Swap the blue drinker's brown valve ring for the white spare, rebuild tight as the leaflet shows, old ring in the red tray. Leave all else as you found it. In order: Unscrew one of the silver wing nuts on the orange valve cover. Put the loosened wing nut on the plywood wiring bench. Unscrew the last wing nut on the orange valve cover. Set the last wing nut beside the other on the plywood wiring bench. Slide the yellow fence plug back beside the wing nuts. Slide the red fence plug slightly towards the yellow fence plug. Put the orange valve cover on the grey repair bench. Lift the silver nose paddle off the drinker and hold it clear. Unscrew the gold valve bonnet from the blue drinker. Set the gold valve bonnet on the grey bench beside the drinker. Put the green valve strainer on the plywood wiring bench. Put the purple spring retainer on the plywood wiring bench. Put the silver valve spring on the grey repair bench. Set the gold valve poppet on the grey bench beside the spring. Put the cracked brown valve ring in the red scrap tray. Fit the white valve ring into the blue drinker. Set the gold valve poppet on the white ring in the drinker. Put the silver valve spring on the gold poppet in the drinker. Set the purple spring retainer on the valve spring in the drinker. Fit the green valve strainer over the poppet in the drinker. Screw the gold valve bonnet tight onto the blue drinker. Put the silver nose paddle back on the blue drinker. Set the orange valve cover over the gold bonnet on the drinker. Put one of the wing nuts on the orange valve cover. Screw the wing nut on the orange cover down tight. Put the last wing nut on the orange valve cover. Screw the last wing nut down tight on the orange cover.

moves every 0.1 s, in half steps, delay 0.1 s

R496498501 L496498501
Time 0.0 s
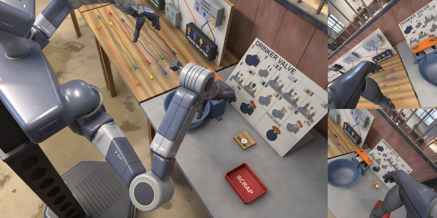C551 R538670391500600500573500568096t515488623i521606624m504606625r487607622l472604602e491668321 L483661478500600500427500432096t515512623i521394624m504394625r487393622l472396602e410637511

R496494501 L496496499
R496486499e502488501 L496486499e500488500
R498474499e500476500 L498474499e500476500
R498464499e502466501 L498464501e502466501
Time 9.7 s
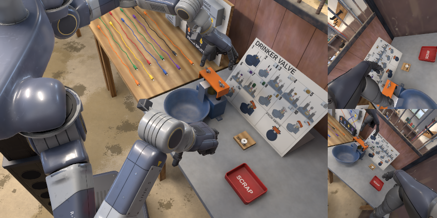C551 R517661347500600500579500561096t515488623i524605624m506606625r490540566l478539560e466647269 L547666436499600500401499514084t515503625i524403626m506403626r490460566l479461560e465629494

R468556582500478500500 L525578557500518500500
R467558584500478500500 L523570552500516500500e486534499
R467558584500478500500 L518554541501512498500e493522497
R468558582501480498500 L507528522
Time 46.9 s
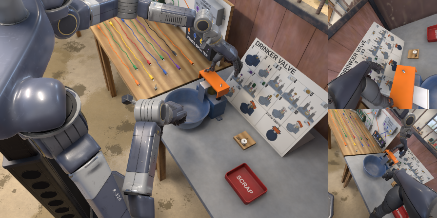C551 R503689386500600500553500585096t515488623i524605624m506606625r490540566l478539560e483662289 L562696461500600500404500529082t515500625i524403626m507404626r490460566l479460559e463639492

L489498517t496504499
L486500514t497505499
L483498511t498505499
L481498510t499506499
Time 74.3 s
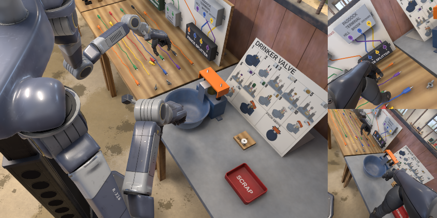C551 R503689386500600500553500585096t515488623i524605624m506606625r490540566l478539560e483662289 L497720524516599497414512451031t515485624i515422626m506457574r490460566l479461560e412688462

L441530514487466510500e509510467
L452524507490472509500
L462518504493480506500
L475510503496488505500
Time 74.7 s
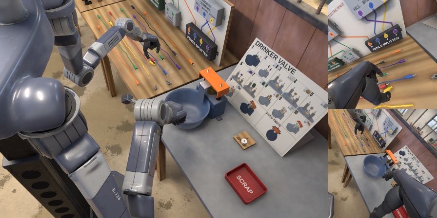C551 R503689386500600500553500585096t515488623i524605624m506606625r490540566l478539560e483662289 L485727526511599491428502431031t515485624i515422626m506457574r490460566l479461560e413690454

L489504500
hold
hold
L499512497t500498500i500502500
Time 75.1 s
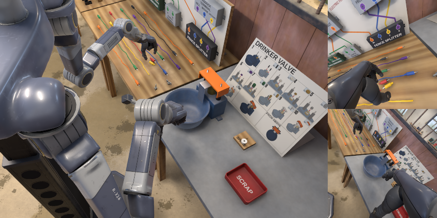C551 R503689386500600500553500585096t515488623i524605624m506606625r490540566l478539560e483662289 L482728527510599490430500428031t515485624i515422626m506457574r490460566l479461560e413690452

L499524497t500490500i500505500
L500530500i500505500
L500530500t500496500i500505500
L498530499t500497500i500506500
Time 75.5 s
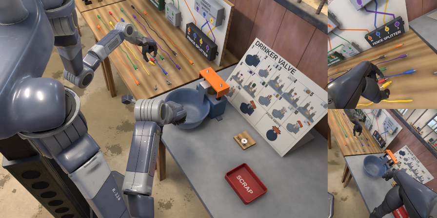C551 R503689386500600500553500585096t515488623i524605624m506606625r490540566l478539560e483662289 L483733527509599490430500428020t515477624i515426626m506457574r490460566l479461560e414691452

L498528499501500498500t500501500i500501500
L499522497t500495499i500505499m500500499r500500499l500500499
L499516497t500498500i500503500m500499500r500500501l500499500
L498512499t500496499i500506499m500500499r500499500
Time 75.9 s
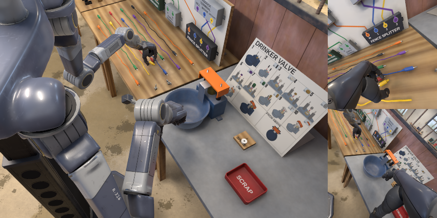C551 R503689386500600500553500585096t515488623i524605624m506606625r490540566l478539560e483662289 L483739527510599490430500428016t515475624i515430625m506457574r490460565l479461559e414691451

L498510499t500492498i501509498m500500498r500499498l500499498
L497508497t500501500i500499500m500500501r501500500l500501500
L495506496i499497501r500501501
L493506495i499495501l500500501
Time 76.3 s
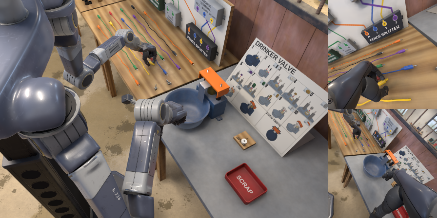C551 R503689386500600500553500585096t515488623i524605624m506606625r490540566l478539560e483662289 L483741527510599491430501428010t516471623i516435625m506457573r491460565l479461559e414691450

L493506495i499497501
L491508496
L491508496
L490510498i500501500
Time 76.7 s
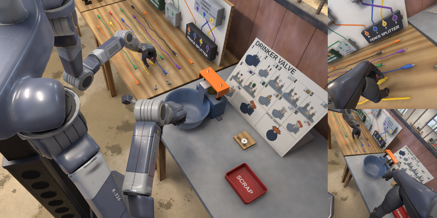C551 R503689386500600500553500585096t515488623i524605624m506606625r490540566l478539560e483662289 L482741526511599491430501428017t515475624i515430626m506456575r490460566l478460559e414691449

L487510499
Li500503500
Li499503500
hold
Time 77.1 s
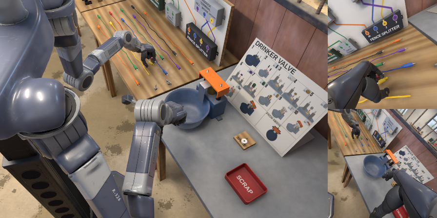C551 R503689386500600500553500585096t515488623i524605624m506606625r490540566l478539560e483662289 L481742526511599492430502429017t515475624i515429626m506456575r490460566l478460559e414691448

Li499504499
hold
Li500504499
hold
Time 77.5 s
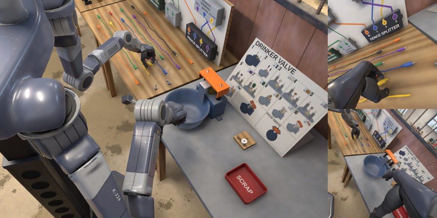C551 R503689386500600500553500585096t515488623i524605624m506606625r490540566l478539560e483662289 L480743526510599491430501428015t515475624i515432625m506456575r490460566l478460559e414691448

L500496500i500500501
L503492499i500499500
L503490499i500499500
L502492501
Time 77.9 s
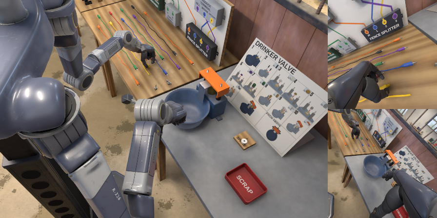C551 R503689386500600500553500585096t515488623i524605624m506606625r490540566l478539560e483662289 L481742526510599490430500428015t515475624i515432625m506456575r490460566l478460559e414691449

L504492501
L504492501
L502492501
L505494498
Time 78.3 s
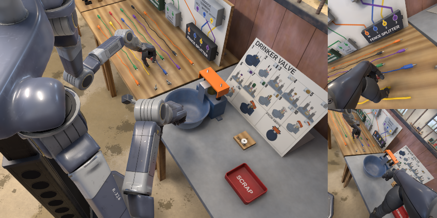C551 R503689386500600500553500585096t515488623i524605624m506606625r490540566l478539560e483662289 L482741526510599491430500428015t515475624i515432625m506456575r490460566l478460559e414691450

L509496493
L513498490
L513498488
L511498489
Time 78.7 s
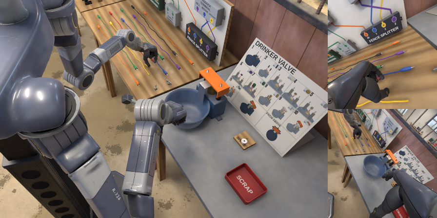C551 R503689386500600500553500585096t515488623i524605624m506606625r490540566l478539560e483662289 L484740525510599491430500428015t515475624i515432625m506456575r490460566l478460559e414691450

hold
hold
hold
L498484499
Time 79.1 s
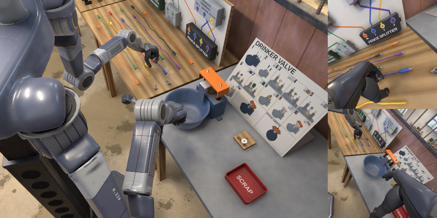C551 R503689386500600500553500585096t515488623i524605624m506606625r490540566l478539560e483662289 L485740524510599491430500428015t515475624i515432625m506456575r490460566l478460559e414691449

L496470500
L483468504503506503500
L471472508508514507500
L458476514513520511500
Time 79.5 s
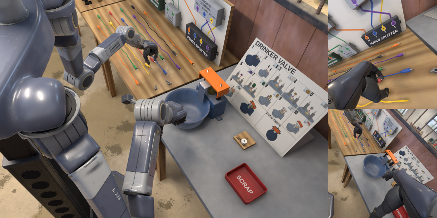C551 R503689386500600500553500585096t515488623i524605624m506606625r490540566l478539560e483662289 L483735525508599492428500431015t515475624i515432625m506456575r490460566l478460559e414691449

L453482516515524512500
L468490511510516508500
L488496504
hold
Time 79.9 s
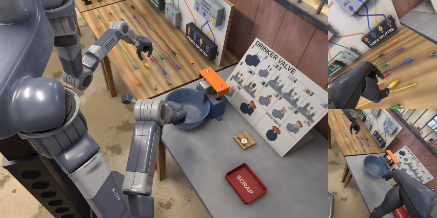C551 R503689386500600500553500585096t515488623i524605624m506606625r490540566l478539560e483662289 L475732528501600500419500441015t515475624i515432625m506456575r490460566l478460559e413691449

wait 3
Lt500501501i500498501
Lt499509502i500492501m499499511
Lt499522502i503478502m498491531
Lt500528500i505474501m498463547
Lt501527497i507474498m500441538
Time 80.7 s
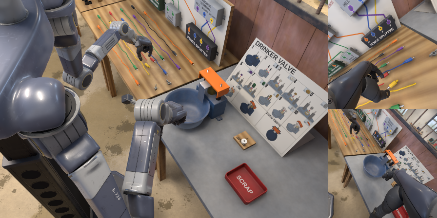C551 R503689386500600500553500585096t515488623i524605624m506606625r490540566l478539560e483662289 L475732528500600500420500441029t515484626i516423627m506456587r490460566l478460559e413691449

Lt501518497i506483497m502448519
Li504490497
Lt500504499m501489500
Lm500496500
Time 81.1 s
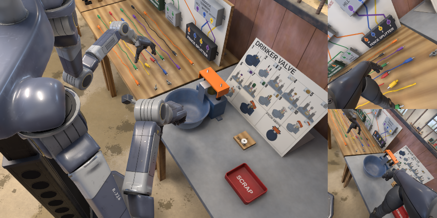C551 R503689386500600500553500585096t515488623i524605624m506606625r490540566l478539560e483662289 L475732528500600500420500441096t515511623i523395625m506397626r490460566l478460559e413691449

L499500497t500492501i500507500m500509500
L499502497t500489502i500509500m500512500
L499504497502498501500t500488501i500509500
L500506496502496501500t500488500i500509500m500511500
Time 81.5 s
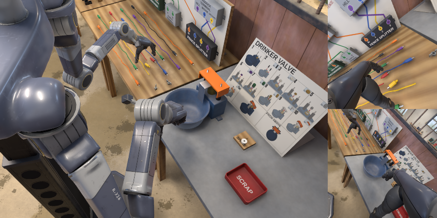C551 R503689386500600500553500585096t515488623i524605624m506606625r490540566l478539560e483662289 L476732528500600500420500441087t515505624i523404626m506402626r490460566l478460559e413691449

L501506496t500490500i500510500m500511500
L501504496500498500500t500490500i500510500m500511500
L500504496499498502500t500489500i500509500m500512500
L500504496500498500500t500491500i500511500m500512500
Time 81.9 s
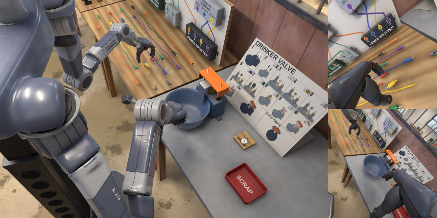C551 R503689386500600500553500585096t515488623i524605624m506606625r490540566l478539560e483662289 L476733527500600500421500439062t515492625i523416626m506415626r490460566l478460559e414691448

L499506497502498501500t500491500i500511500m500513500
L499506497502496501500t500491500m500506500
L501504496t500491499i500507499m500506499
L501504496500498500500t500498499r500500499
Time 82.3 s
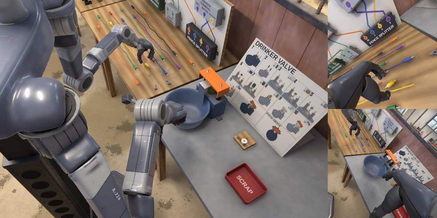C551 R503689386500600500553500585096t515488623i524605624m506606625r490540566l478539560e483662289 L476735527499600501422500437037t515481625i523428626m506429626r490460566l478460559e414691447

L501506498500498500500t500498500r500499500
L499506497502498501500t500499500
L500504496502496501500t500492499i500503500m500503499r500499498l501500499
L501504496t500499500i500499500m500501500r500501500l501501500
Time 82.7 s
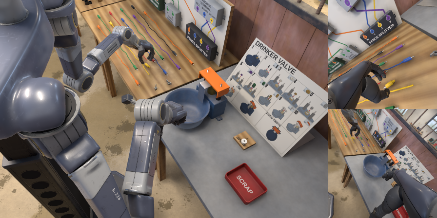C551 R503689386500600500553500585096t515488623i524605624m506606625r490540566l478539560e483662289 L477736526499600501423500436029t515477624i523432625m506432625r490460566l478460559e414692446

L501504496500498500500t500495499i500502500m500503500r500500499l500500499
L499506497500498500500t500502501i500499501m500498501r500500501l500500501
L499506497500498500500i500499500
L499508497
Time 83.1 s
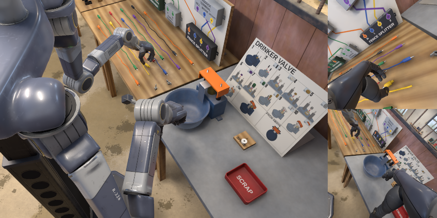C551 R503689386500600500553500585096t515488623i524605624m506606625r490540566l478539560e483662289 L477738526499600501425500434023t516472624i523433625m506434625r490460565l479461559e414692445

L499510497
L499514497
L498514499
L498512499
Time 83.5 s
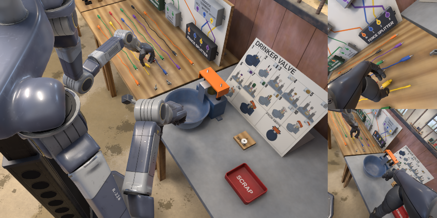C551 R503689386500600500553500585096t515488623i524605624m506606625r490540566l478539560e483662289 L477740525498600501425500434028t515475625i523432625m506432625r490460566l479461560e414692445

L498510499
L500508500
L500504500
L498502499
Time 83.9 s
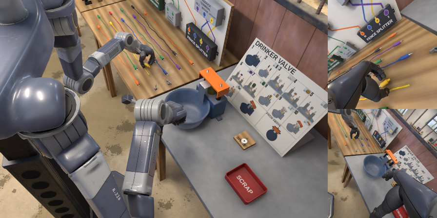C551 R503689386500600500553500585096t515488623i524605624m506606625r490540566l478539560e483662289 L477743526498600501425500434028t515475625i523432625m506432625r490460566l479461560e414692445

hold
hold
Lt500494500i500504501m500505500
Li500504500
Lt500494500i500505500m500505500
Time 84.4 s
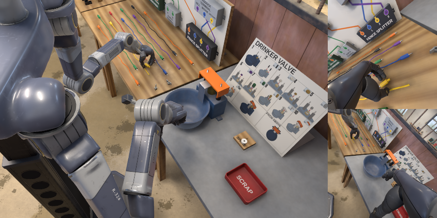C551 R503689386500600500553500585096t515488623i524605624m506606625r490540566l478539560e483662289 L477743526498600501425500434024t515472625i523433626m506434625r490460566l479461560e414692445

Lt500494500i500506500m500505500
Lt500494500m500505500
Lt500494500i500505500m500505500
Lt500493500i500506500m500505500
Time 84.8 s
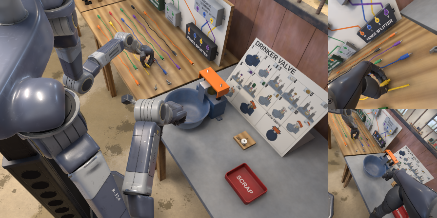C551 R503689386500600500553500585096t515488623i524605624m506606625r490540566l478539560e483662289 L477743525498600501425500434012t515467625i523439626m506440626r490460566l479461560e414692445

Lt500497499i500506500m500501500
Lt500494498i500502499m500502499
Lt500489496i499503498m500503498r500500498l500500499
Lt501485495i499504497m500506497r500500497l500500497
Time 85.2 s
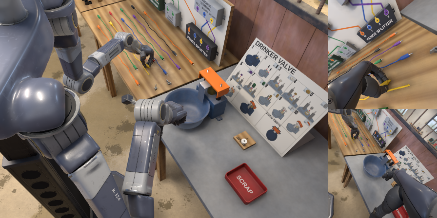C551 R503689386500600500553500585096t515488623i524605624m506606625r490540566l478539560e483662289 L477743526498600501425500434009t515466625i524442626m506442626r490460566l479461560e414692445

Lt501485495i499506498l501500497
L498498499r500500497
Lt501487496r500500497l501499498
L498494499l500500498
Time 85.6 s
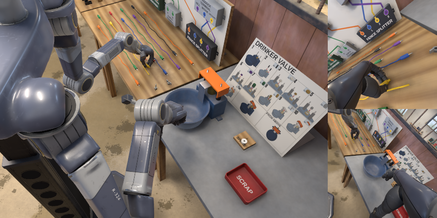C551 R503689386500600500553500585096t515488623i524605624m506606625r490540566l478539560e483662289 L477743525498600501425500434008t515464625i524441626m507442625r490460563l479461557e414692445

L498490499r500500497l500500498
L498488499l500500498
L500488500
L500490500r500499497l500499498
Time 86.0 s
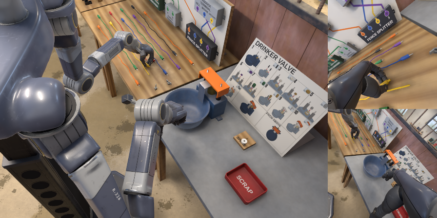C551 R503689386500600500553500585096t515488623i524605624m506606625r490540566l478539560e483662289 L477741525498600501425500434008t515465625i524442626m507442625r490460559l479460554e414692445

L498494499
hold
Lt502487496r499499499l500499498
hold
L499498497502492501500
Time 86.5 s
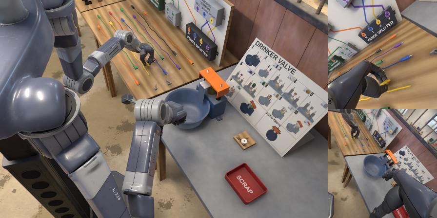C551 R503689386500600500553500585096t515488623i524605624m506606625r490540566l478539560e483662289 L477740525498600501425500434008t515465625i524442626m507442625r490458557l478459551e414692445

L501496492502478501500r500499499
L502496488500468500500
L504496484500462500500
L502498484500456500500
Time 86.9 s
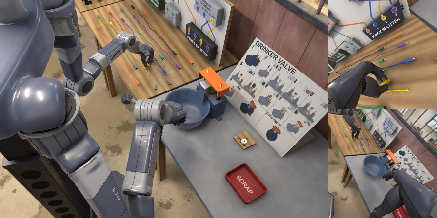C551 R503689386500600500553500585096t515488623i524605624m506606625r490540566l478539560e483662289 L478740524498600501438500422008t516465625i524442626m507442625r490458556l478458551e415692442

L503500482500452500500
L503498482500448500500
L505498482500444500500
L505498481500440500500
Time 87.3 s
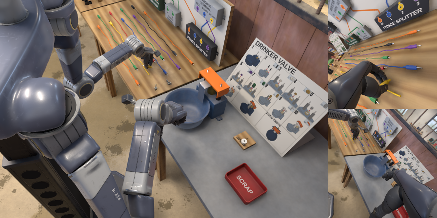C551 R503689386500600500553500585096t515488623i524605624m506606625r490540566l478539560e483662289 L479740520497600500471499404008t516465625i524442626m507442625r490458556l478458551e416692439

L504498480503438499500
L504498480503436499500e513494550
L504500478500434500500
L502500479498432499500
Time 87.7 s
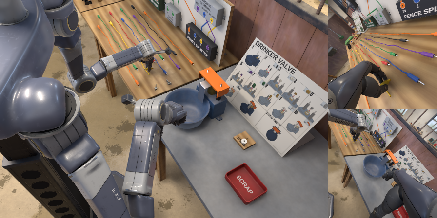C551 R503689386500600500553500585096t515488623i524605624m506606625r490540566l478539560e483662289 L480740515497600500518501402008t516465625i524442626m507442625r490458556l478458551e417692446

L504498478498432499500
L504498478500432500500
L505498476500432500500
L503498475498432499500
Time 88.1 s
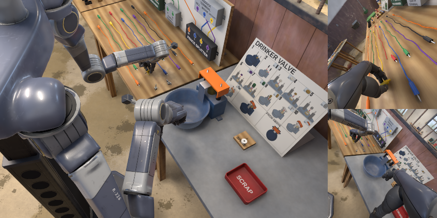C551 R503689386500600500553500585096t515488623i524605624m506606625r490540566l478539560e483662289 L481740511498600499564501423008t516465625i524442626m507442625r490458556l478458551e426689458

L503498475498434499500
L502500477500436500500
L502500477500436500500
L502498479501438498500
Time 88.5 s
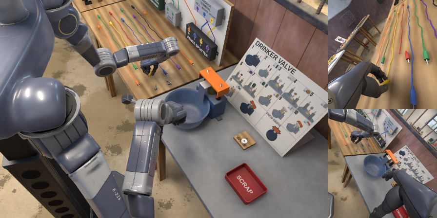C551 R503689386500600500553500585096t515488623i524605624m506606625r490540566l478539560e483662289 L483740505499600498593501463008t516465625i524442626m507442625r490458556l478458551e437685462

L501498486501440498500
L499498491498444499500
L497498497498448499500
L496500499500450500500e519482518
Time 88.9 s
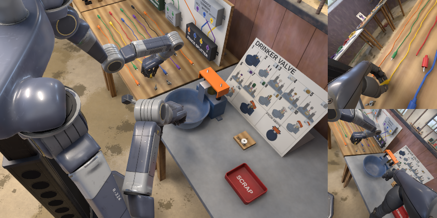C551 R503689386500600500553500585096t515488623i524605624m506606625r490540566l478539560e483662289 L483740502500600497600500507008t516465625i524442626m507442625r490458556l478458551e445681464

L496500499500454500500
L496498500500460500500
L498498499500464500500
L498500499500474500500
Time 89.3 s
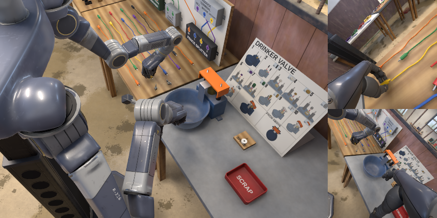C551 R503689386500600500553500585096t515488623i524605624m506606625r490540566l478539560e483662289 L483740502501600497592500540008t516465625i524442626m507442625r490458556l478458551e449678467

L498506499
L498506499501498498500
hold
hold
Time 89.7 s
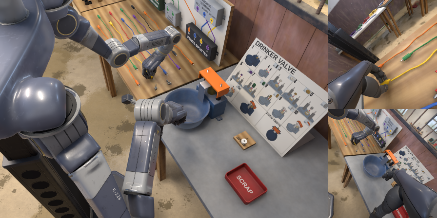C551 R503689386500600500553500585096t515488623i524605624m506606625r490540566l478539560e483662289 L483741502501600498588500548008t516465625i524442626m507442625r490458556l478458551e450677468

Lt502487496i498507497m499506497r500499500
hold
L498502499
L498506499
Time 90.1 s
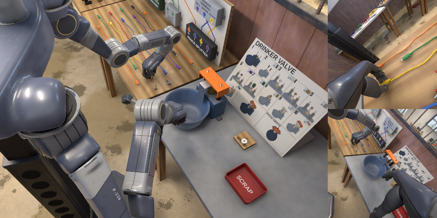C551 R503689386500600500553500585096t515488623i524605624m506606625r490540566l478539560e483662289 L483741502501600498588500547008t516465625i523442625m506442625r490457556l478458551e450678468

L500506500
L500504500
L498502499
hold
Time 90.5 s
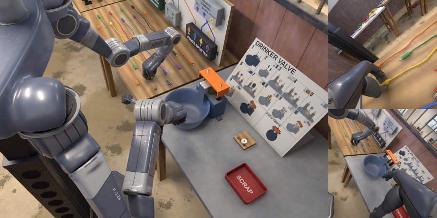C551 R503689386500600500553500585096t515488623i524605624m506606625r490540566l478539560e483662289 L483743503501600498588500547008t516465625i523442625m506442625r490457556l478458551e450677468

L499500497
L499500497
hold
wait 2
Le513500488
